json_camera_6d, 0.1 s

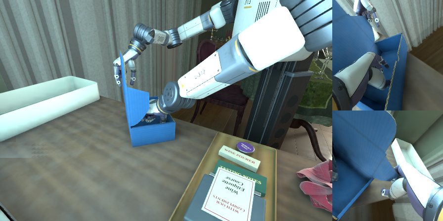R -172 -119 726, 3 94 34, -88 19 -44, 20, tips 15 23 125, 15 72 126, 7 44 74, -10 40 66, -21 39 60. L -43 48 646, -7 75 66, 73 48 -48, 24, tips 15 -20 125, 15 -74 125, 6 -43 74, -10 -40 66, -21 -39 60. Camera 1099, 2 -88 -47
{"right": {"position": [-0.172, -0.119, 0.726], "rotation": [0.479, 0.288, -0.829, -0.877, 0.188, -0.442], "gripper": 0.020, "thumb": [0.015, 0.023, 0.125], "index": [0.015, 0.072, 0.126], "middle": [0.007, 0.044, 0.074], "ring": [-0.010, 0.040, 0.066], "little": [-0.021, 0.039, 0.060]}, "left": {"position": [-0.043, 0.048, 0.646], "rotation": [0.675, -0.450, 0.585, 0.734, 0.484, -0.476], "gripper": 0.024, "thumb": [0.015, -0.020, 0.125], "index": [0.015, -0.074, 0.125], "middle": [0.006, -0.043, 0.074], "ring": [-0.010, -0.040, 0.066], "little": [-0.021, -0.039, 0.060]}}

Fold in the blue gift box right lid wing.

{"right": {"position": [-0.147, -0.116, 0.727], "rotation": [0.483, 0.232, -0.844, -0.875, 0.172, -0.453], "gripper": 0.021, "thumb": [0.015, 0.022, 0.125], "index": [0.015, 0.073, 0.125], "middle": [0.007, 0.044, 0.074], "ring": [-0.010, 0.040, 0.066], "little": [-0.021, 0.039, 0.060]}, "left": {"position": [-0.043, 0.063, 0.655], "rotation": [0.677, -0.456, 0.578, 0.733, 0.493, -0.469], "gripper": 0.027, "thumb": [0.014, -0.016, 0.126], "index": [0.015, -0.074, 0.125], "middle": [0.006, -0.044, 0.074], "ring": [-0.010, -0.040, 0.065], "little": [-0.021, -0.039, 0.060]}}
